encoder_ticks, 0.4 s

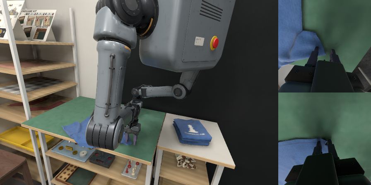R joints 9 1 -11 70 -12 -78 77, 464 -170 15, 0 0 -100, -82 -57 0, 24. L joints -12 15 -46 98 -10 -79 2, 217 48 16, 0 0 -100, -83 -56 0, 41. Torso joints 591. Base. Camera -332 464 571, 73 -60 -33, -62 -78 7
2153,2054,1928,2843,1917,1155,2926,24,1914,2221,1524,3166,1932,1147,2074,41,591,0,0,2048

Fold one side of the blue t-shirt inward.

2162,2053,1921,2828,1922,1157,2928,10,1915,2224,1521,3166,1934,1149,2076,13,591,0,0,2048
